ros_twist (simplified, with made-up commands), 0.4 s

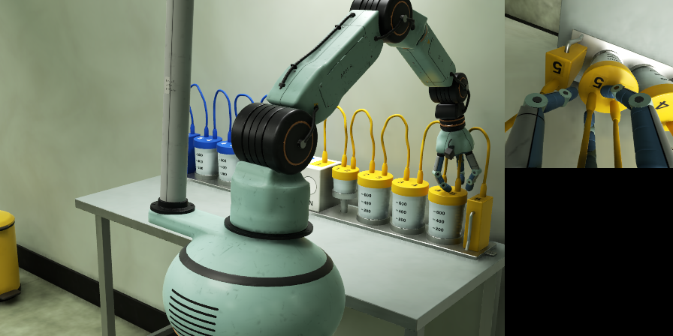R 649 -59 161, 18 -11 -98, 20 98 -8, 41, tips 0 -27 146, 26 14 147, -25 15 147. Base. Camera -970 -802 676, 72 64 -27, 67 -75 0

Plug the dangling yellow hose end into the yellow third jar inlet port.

twist: {linear: {x: 0.012, y: 0.005, z: 0.002}, angular: {x: 0.00, y: 0.00, z: 0.00}}
gripper: {position: 0.042}
thumb: {thumb_x: 0.000, thumb_y: 0.000, thumb_z: 0.000}
index: {index_x: 0.000, index_y: 0.000, index_z: 0.000}
middle: {middle_x: 0.000, middle_y: 0.000, middle_z: 0.000}
cmd_vel: {linear: {x: -0.001, y: 0.000}, angular: {z: 0.000}}
